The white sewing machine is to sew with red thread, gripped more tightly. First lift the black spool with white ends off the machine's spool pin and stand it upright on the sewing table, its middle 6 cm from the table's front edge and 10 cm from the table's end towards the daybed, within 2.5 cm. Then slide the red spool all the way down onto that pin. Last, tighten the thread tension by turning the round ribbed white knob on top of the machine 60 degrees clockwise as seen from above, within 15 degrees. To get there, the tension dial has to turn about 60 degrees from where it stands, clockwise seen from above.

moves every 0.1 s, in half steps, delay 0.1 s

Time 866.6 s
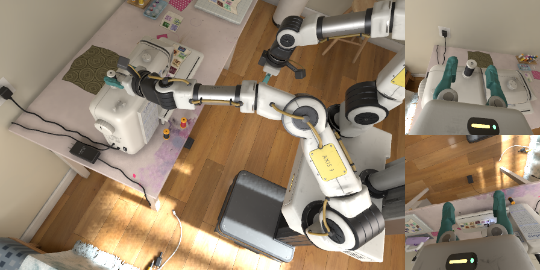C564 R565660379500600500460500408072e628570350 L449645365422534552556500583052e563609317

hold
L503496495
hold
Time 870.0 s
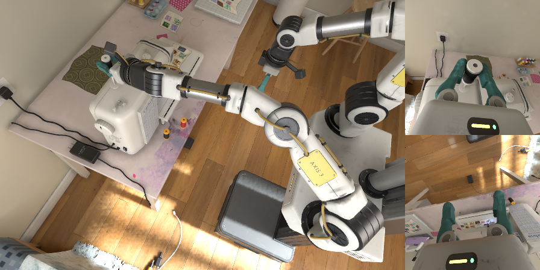C564 R565660379500600500460500408072e628570350 L442640370422534553556500583020e555613313

hold
hold
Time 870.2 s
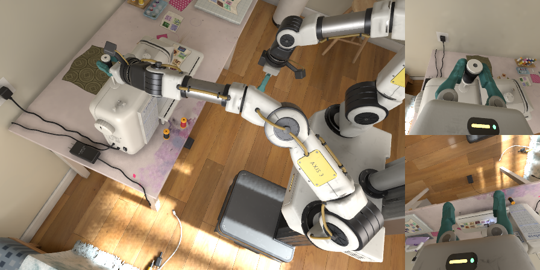C564 R565660379500600500460500408072e628570350 L442640370422534553556500583020e555614313

hold
L512498479
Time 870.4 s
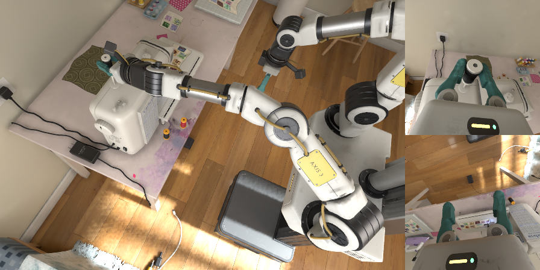C564 R565660379500600500460500408072e628570350 L442640370422534553556500583020e555614313

L526502459
L545506436500498500500
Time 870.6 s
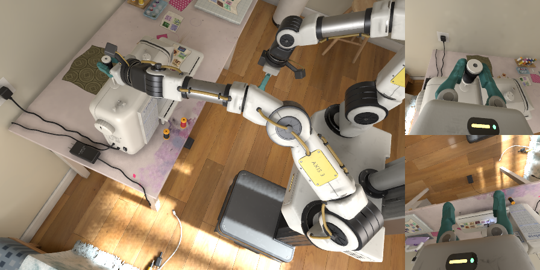C564 R565660379500600500460500408072e628570350 L443640367422534553556500583020e557609313

L557510418500496500500
L562510404500494500500
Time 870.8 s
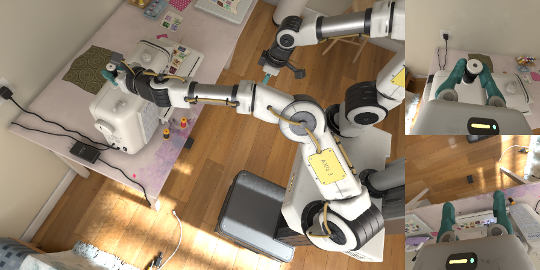C564 R565660379500600500460500408072e628570350 L449641359421534552555500583020e564603314

L561512401
L560520403498494499500
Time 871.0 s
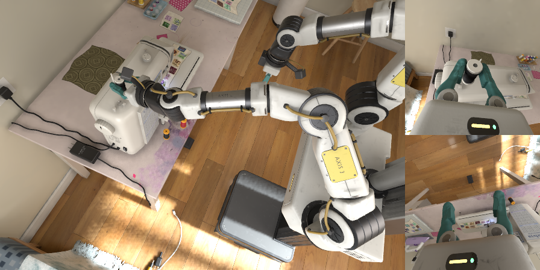C564 R566660379500600500460500408072e628570350 L457642347420534550553500585020e570598314

L559532405498494499500
L556550412500494500500
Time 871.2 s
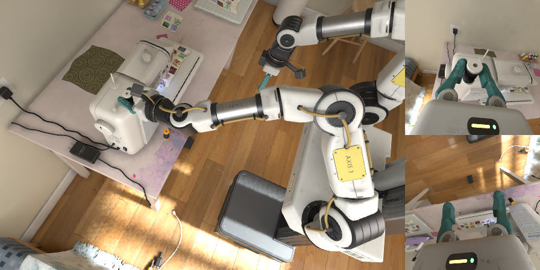C564 R565660379500600500460500408072e628570350 L461645340420534549552500586020e575595314

L550566421500494500500
L539584437500494500500
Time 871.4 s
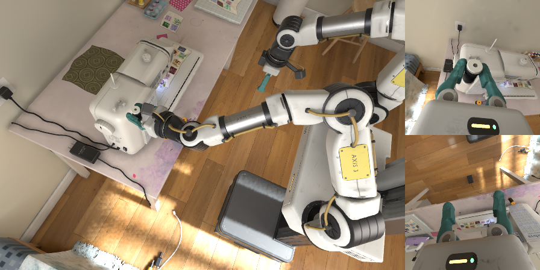C564 R566660379500600500460500408072e628570350 L467651332419534547550500587020e577596316

L529596452498494499500
L520606468498492499500
